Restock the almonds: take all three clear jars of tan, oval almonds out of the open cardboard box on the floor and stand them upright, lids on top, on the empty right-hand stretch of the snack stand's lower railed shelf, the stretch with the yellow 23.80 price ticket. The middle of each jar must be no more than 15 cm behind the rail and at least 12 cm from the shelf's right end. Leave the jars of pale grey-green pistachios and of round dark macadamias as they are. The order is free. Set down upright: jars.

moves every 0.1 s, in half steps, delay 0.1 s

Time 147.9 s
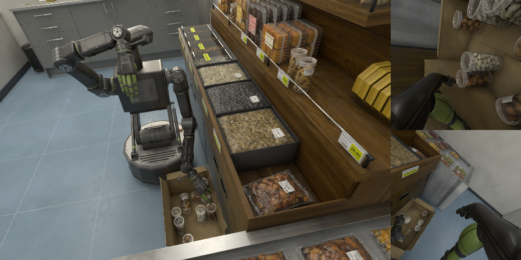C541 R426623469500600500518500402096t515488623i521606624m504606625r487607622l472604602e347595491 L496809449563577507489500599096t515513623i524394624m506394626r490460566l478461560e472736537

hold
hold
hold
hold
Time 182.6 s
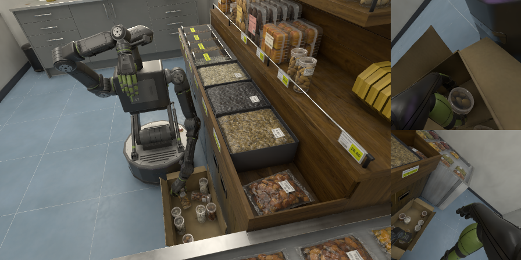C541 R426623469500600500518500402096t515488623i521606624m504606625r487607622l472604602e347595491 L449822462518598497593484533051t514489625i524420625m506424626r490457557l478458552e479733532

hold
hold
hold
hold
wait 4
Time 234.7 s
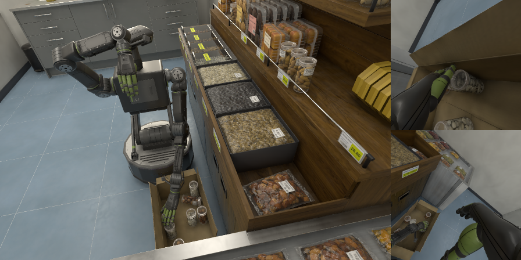C541 R426623469500600500518500402096t515488623i521606624m504606625r487607622l472604602e347595491 L443816426518598496554494584028t555396574i526358599m505347602r482355598l460377585e461722507

L496492498
L502492501i505496494
L508494507i505496493
L509494515i504496492e529520529
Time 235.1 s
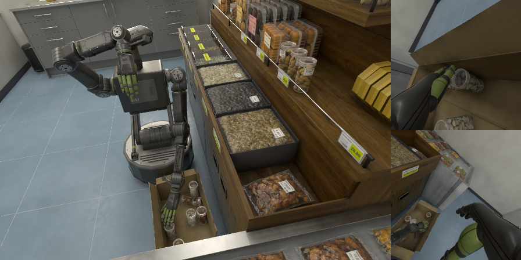C541 R426623469500600500518500402096t515488623i521606624m504606625r487607622l472604602e347595491 L444815427517598495554494584030t555396574i529354594m505347602r482355598l460377585e463723509

L506496522500500500500i502497494
L500498526i500499498
L494500521i497504506
L488500513i496505508
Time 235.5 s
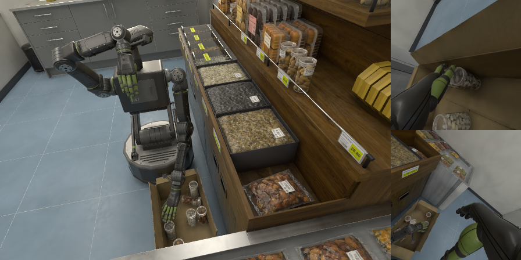C541 R426623469500600500518500402096t515488623i521606624m504606625r487607622l472604602e347595491 L444815431517598495554494584031t555396574i531352589m505347602r482355598l460377585e467727515

L487498505
L486498503i498502503
L486498498
L486498497
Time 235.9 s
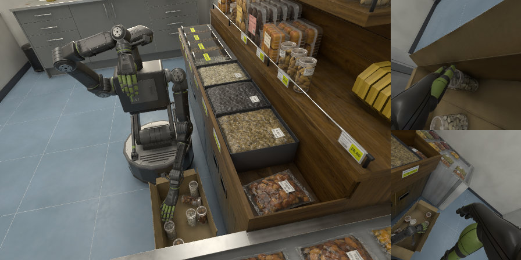C541 R426623469500600500518500402096t515488623i521606624m504606625r487607622l472604602e347595491 L441815433517598495554494584029t555396574i526357597m505347602r482355598l460377585e466728517

L486498497
L483498495
L476498495i503498498e491492485
L474498494t501500499i504498498e490490483
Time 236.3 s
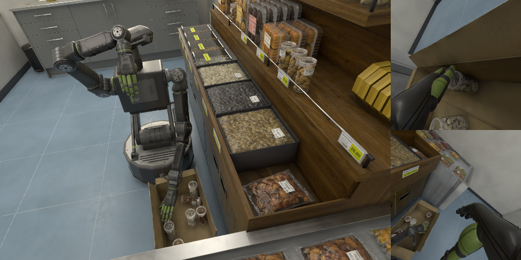C541 R426623469500600500518500402096t515488623i521606624m504606625r487607622l472604602e347595491 L439815432517598495554495584028t554396575i523359599m505347602r482355598l460377585e465728515

L473498493t502500499i505497498e485490483
L468498493i506497497e481490484
L466498493e477488482
L466496493t503501499i507498497e478486480
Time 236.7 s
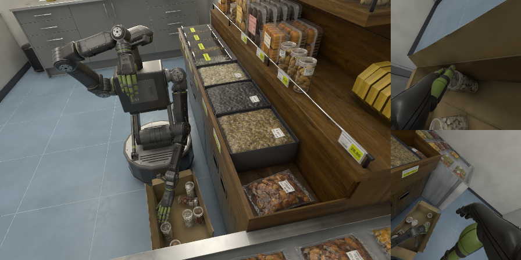C541 R426623469500600500518500402096t515488623i521606624m504606625r487607622l472604602e347595491 L434815431517598495553495584028t555396574i524358599m505347602r482355598l460377585e463726513

L468496493i507497497e478484480
L470496494i508496495e477484482
L474496496e481486484
L474496496t501500500i508497496e481486484
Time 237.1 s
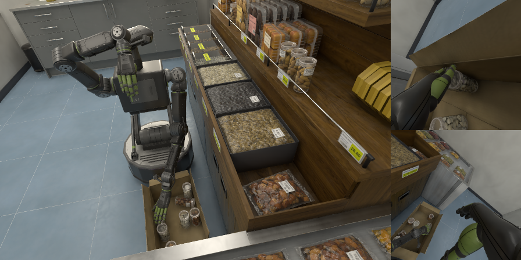C541 R426623469500600500518500402096t515488623i521606624m504606625r487607622l472604602e347595491 L429815430517598496553495584029t556396574i525358599m505347602r482355598l460377585e459724510

L478496495i507497495e484488487
L480496496i507497495e486490488
L490496498499502497500i507496494e496494494
L501494503i507496496
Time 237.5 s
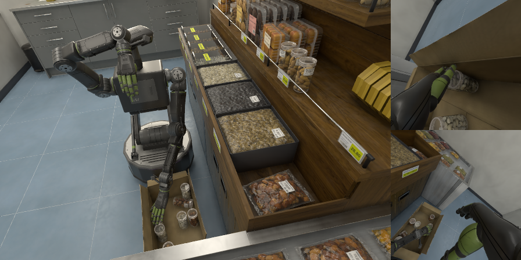C541 R426623469500600500518500402096t515488623i521606624m504606625r487607622l472604602e347595491 L426815429517598495553495585029t557396574i527358598m505347602r482355598l460377585e456721507

L510492506t499500500
L516488509i505497496
L514490508i503496495e538510513
L509494506i497500500e523502503
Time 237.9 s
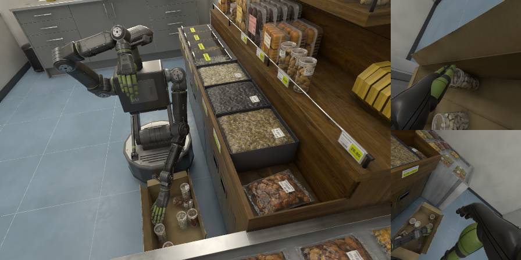C541 R426623469500600500518500402096t515488623i521606624m504606625r487607622l472604602e347595491 L429813430518598495554495584030t556396574i533354594m505347602r482355598l460377585e461724510

Li494502503e506500500
Li495501502
hold
L500500500
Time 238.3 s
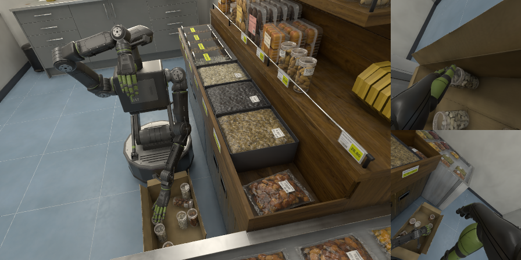C541 R426623469500600500518500402096t515488623i521606624m504606625r487607622l472604602e347595491 L429813431518598495554494584030t556396574i527355596m505347602r482355598l460377585e464724510

hold
hold
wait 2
R499494502 L500494500
R499484502e500486500 L500484500e502488501
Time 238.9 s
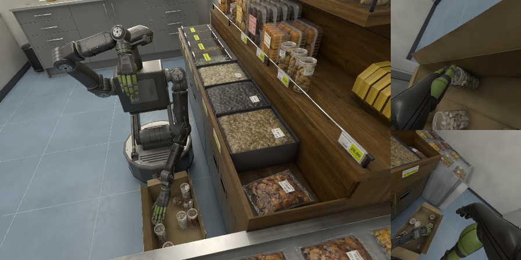C541 R426623469500600500518500402096t515488623i521606624m504606625r487607622l472604602e347595491 L429813431518598495554495584030t556396574i527355595m505347602r482355598l460377585e464724510

R500474500e500474500 L500474500e498474499
R500466500e500464500 L500464500e498462499
R499458502e500460500 L499458502e502462501
R501450503e502458501 L500450500e509462506
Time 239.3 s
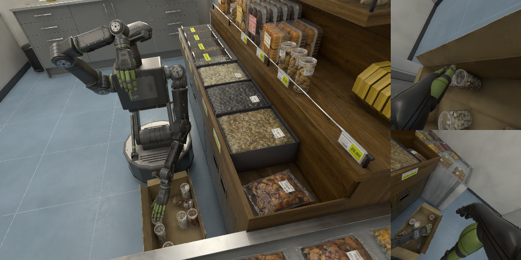C541 R426616469500600500518500402096t515488623i521606624m504606625r487607622l472604602e347588492 L429805431518598495554495584030t556396574i527355595m505347602r482355598l460377585e464717510

R502450501e504458502 L500452500e507464505
R500456500e502460501 L502458501e504462502
R500460500e500460500 L502458501e502460501
R499460502e500460500 L500456500e502460501
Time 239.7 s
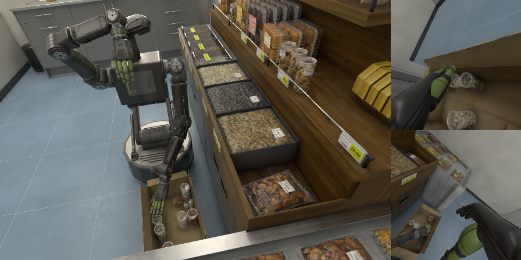C541 R426606469500600500518500402096t515488623i521606624m504606625r487607622l472604602e347579492 L429795431518598495554495584030t556396574i527355595m505347602r482355598l460377585e465709511

R499462502e498460499 L500460500e498460499
R499458502e500460500 L502460501e500460500
R500460500e500460500 L500460500e500460500
R502458501e500460500 L499458502e502460501
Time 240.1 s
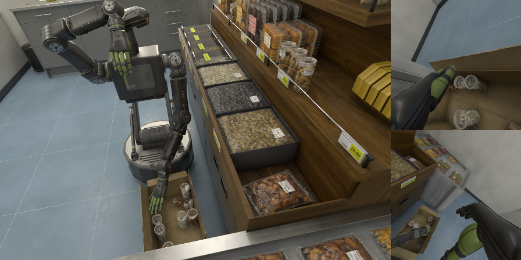C541 R426598469500600500518500402096t515488623i521606624m504606625r487607622l472604602e347572492 L429788431518598495554495584030t556396574i527355595m505347602r482355598l460377585e465702511

R501460503e501460498 L500460500e498460499
R499458502e500460500 L500458500e500460500
R500460500e500462500 L500460500e500460500
R500458500e500460500 L500458500e500460500
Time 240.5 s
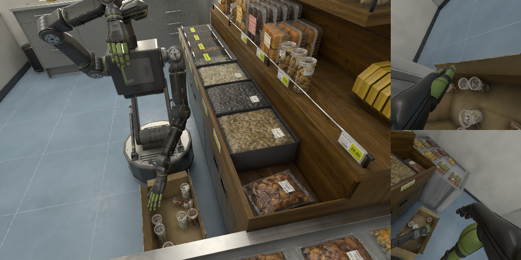C541 R426588469500600500518500402096t515488623i521606624m504606625r487607622l472604602e347561492 L429778431518598495554495584030t556396574i527355595m505347602r482355598l460377585e465691511

R501460503e500460500 L499460502e500460500
R499460502e500460500 L499460502e500460500
R499460502e500460500 L502458501e500460500
R499460502e501460498 L500458500e498460499
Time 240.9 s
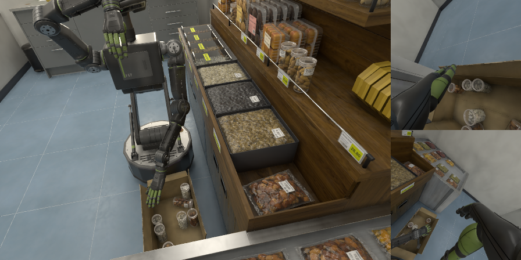C541 R426580469500600500518500402096t515488623i521606624m504606625r487607622l472604602e347555492 L429770431518598495554494584030t556396574i527355595m505347602r482355598l460377585e465685511

R501460503e501460498 L500460500e498460499
R499458502e500460500 L500460500e500460500
R499462502e500460500 L500462500e498460499
R499470502e497464497 L500468500e491458496
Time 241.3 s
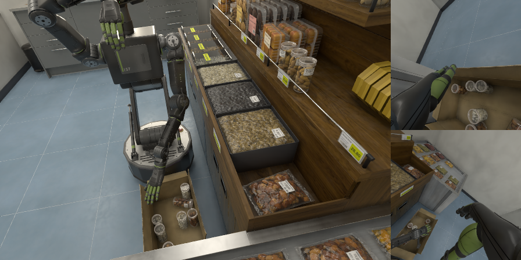C541 R426571469500600500518500402096t515488623i521606624m504606625r487607622l472604602e347544492 L429761431518598495554494584030t556396574i527355595m505347602r482355598l460377585e465674511

R502480501e497472497 L500478500e489466495
hold
R499496502 L499498502
hold
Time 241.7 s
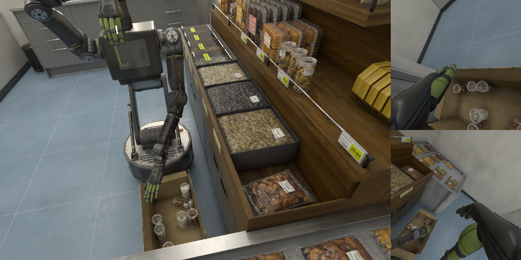C541 R426569469500600500518500402096t515488623i521606624m504606625r487607622l472604602e347540491 L429758431518598495554494584030t556396574i527355595m505347602r482355598l460377585e463669510

hold
hold
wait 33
L505502509503496499500
L513506516506492496500
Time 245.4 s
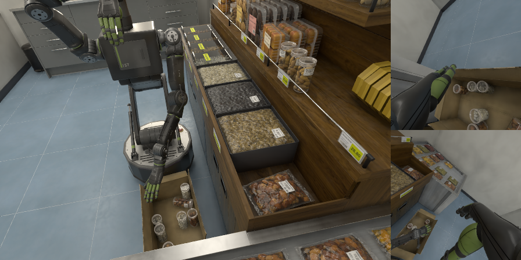C541 R426568469500600500518500402096t515488623i521606624m504606625r487607622l472604602e347540492 L429758431518598495554494584030t556396574i527355595m505347602r482355598l460377585e464670511

L523512529510484491500
L529514540513478488500
L533516550517474485500
L536516554519472484500
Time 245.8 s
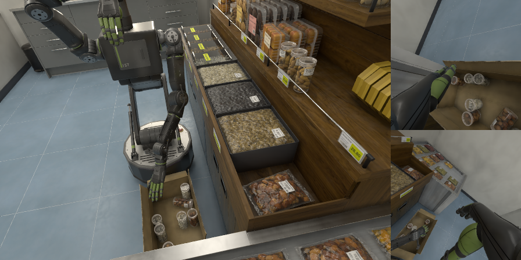C541 R426568469500600500518500402096t515488623i521606624m504606625r487607622l472604602e347540492 L434761437523597505544485589030t556396574i527355595m505347602r482355598l460377585e465672514

L535514557519472484500
L532510560519472484500
L529508561519472484500
L526506563519474486500
